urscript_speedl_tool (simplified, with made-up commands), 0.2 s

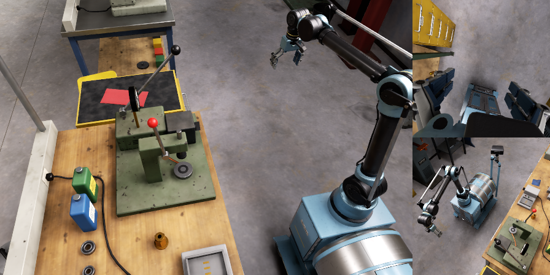R 399 897 1259, -4 100 3, 96 3 27, 117. Camera 1059, 0 76 65, 100 0 0

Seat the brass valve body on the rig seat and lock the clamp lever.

speedl(in_tool([-0.161, -0.168, 0.001, 0.15, 0.14, -0.35]), a=5)
rq_move(13)
